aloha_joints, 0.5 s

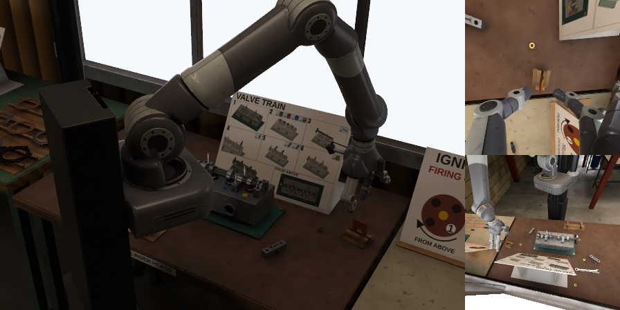R joints 16 50 18 100 -33 36 -17, 635 -10 139, 6 3 -100, 91 40 7, 42, tips 0 -34 175, 30 124 157, 0 32 178, -30 119 162. Torso joints 931. Base. Camera -316 -1042 1078, 41 76 -51, 88 -47 0
[0.282, 0.870, 0.322, 1.738, -0.577, 0.626, -0.297, 0.27, 0.000, -0.034, 0.175, 0.030, 0.124, 0.157, 0.000, 0.032, 0.178, -0.030, 0.119, 0.162, 0.931, 0.000, 0.000, 0.000]

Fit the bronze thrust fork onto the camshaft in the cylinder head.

[0.260, 0.927, 0.272, 1.684, -0.551, 0.597, -0.202, 0.27, 0.000, -0.033, 0.175, 0.030, 0.124, 0.157, 0.000, 0.031, 0.178, -0.030, 0.124, 0.156, 0.931, 0.000, 0.000, 0.000]
